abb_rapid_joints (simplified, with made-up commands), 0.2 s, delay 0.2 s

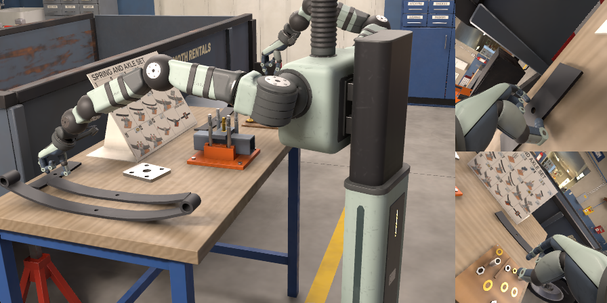R joints 169 78 38 113 72 -12 -69, 440 -372 991, 0 1 -100, 96 26 0, 10, tips 12 23 105, 12 56 106, 6 36 62, -9 34 55. L joints 106 10 -22 50 -15 -16 16, 702 381 804, 1 1 -100, -96 -27 -2, 23, tips 15 -16 92, 14 -66 92, 5 -37 55, -8 -34 51. Torso joints 633. Base. Camera -574 1266 1388, 56 -76 -34, -81 -59 -3
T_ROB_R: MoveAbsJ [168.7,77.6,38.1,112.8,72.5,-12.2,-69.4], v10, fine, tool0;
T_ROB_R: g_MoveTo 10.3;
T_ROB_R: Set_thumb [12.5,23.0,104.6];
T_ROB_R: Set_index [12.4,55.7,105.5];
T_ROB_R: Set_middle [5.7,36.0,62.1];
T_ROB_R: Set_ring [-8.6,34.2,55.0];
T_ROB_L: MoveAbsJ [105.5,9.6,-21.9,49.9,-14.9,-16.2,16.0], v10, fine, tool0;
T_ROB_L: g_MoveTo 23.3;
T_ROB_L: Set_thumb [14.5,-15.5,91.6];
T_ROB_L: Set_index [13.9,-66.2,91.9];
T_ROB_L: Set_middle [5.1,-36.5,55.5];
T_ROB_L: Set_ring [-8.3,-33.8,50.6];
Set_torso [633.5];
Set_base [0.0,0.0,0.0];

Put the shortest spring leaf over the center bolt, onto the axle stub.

T_ROB_R: MoveAbsJ [168.8,77.8,38.2,112.9,72.6,-12.1,-69.5], v10, fine, tool0;
T_ROB_R: g_MoveTo 10.6;
T_ROB_R: Set_thumb [12.6,23.3,104.6];
T_ROB_R: Set_index [12.3,55.3,105.4];
T_ROB_R: Set_middle [5.6,36.1,62.3];
T_ROB_R: Set_ring [-8.6,34.0,54.7];
T_ROB_L: MoveAbsJ [107.6,9.3,-22.3,51.2,-15.0,-16.6,15.8], v50, fine, tool0;
T_ROB_L: g_MoveTo 8.4;
T_ROB_L: Set_thumb [15.1,-33.2,84.6];
T_ROB_L: Set_index [15.9,-47.4,84.6];
T_ROB_L: Set_middle [5.1,-36.6,53.7];
T_ROB_L: Set_ring [-8.3,-33.8,48.7];
Set_base [0.0,-0.1,0.0];
